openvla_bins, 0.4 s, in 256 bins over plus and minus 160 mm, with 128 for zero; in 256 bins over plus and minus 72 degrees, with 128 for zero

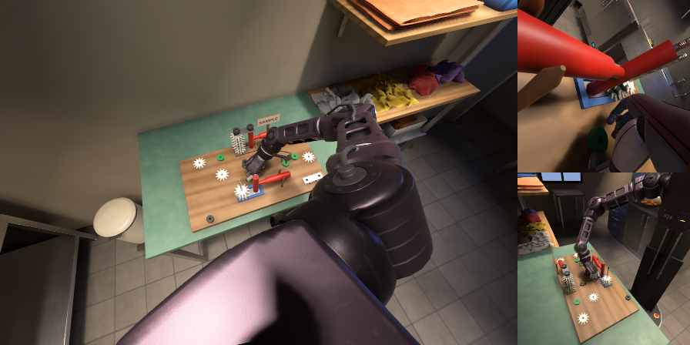R -23 7 771, -20 31 93, -63 68 -37, 27, tips 13 12 91, 13 67 92, 5 37 62, -8 34 55, -18 33 50. Base. Head -39 62. Camera 710, 0 -47 -88

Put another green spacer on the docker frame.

127 130 134 128 128 128 64 129 132 128 129 124 128 128 128 126 128 128 127 128 129 127 128 128 128 128 128
